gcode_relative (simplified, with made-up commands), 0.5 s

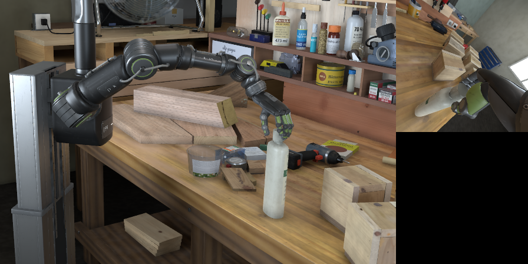R 655 -31 263, 2 -3 -100, 96 -27 3, 44, tips 16 21 113, 25 81 114, 7 80 114, -11 81 112, -28 78 98. Camera 701 -1643 731, -17 94 -29, 98 18 3

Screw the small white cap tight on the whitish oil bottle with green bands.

G91 G1 X1.2 Y-2.1 Z-0.1 A0.1 B-0.1 C50.7 S43.6
